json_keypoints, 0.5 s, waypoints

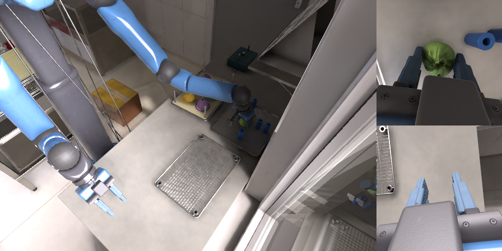R 501 -248 145, 57 1 -82, 0 -100 -1, 42. L 665 380 39, 11 32 -94, 94 -34 -1, 51. Base. Camera 821 -302 848, -35 50 -79, 82 57 -1
{"right": {"points": [432.2, -248.7, 243.7, 501.1, -217.1, 145.6, 500.9, -279.0, 145.0]}, "left": {"points": [651.0, 340.8, 151.3, 698.1, 367.3, 38.4, 631.0, 391.9, 38.8]}, "base": [0.0, 0.0, 0.000]}

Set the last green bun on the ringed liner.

{"right": {"points": [432.2, -248.7, 243.9, 501.3, -216.7, 146.1, 501.0, -278.5, 145.2]}, "left": {"points": [566.9, 357.0, 221.6, 613.9, 383.0, 108.8, 548.3, 406.6, 108.4]}, "base": [-0.3, 0.9, 0.000]}
